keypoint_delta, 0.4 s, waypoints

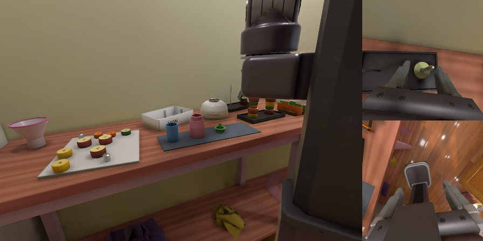R 624 33 552, 0 100 0, 87 0 -49, 94. L 380 219 1066, -18 83 53, 95 0 33, 59. Base. Camera 1141, -2 31 95, 100 5 0

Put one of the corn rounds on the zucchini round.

R500500500500500500500500500 L502359456489501500494501489 B500500500
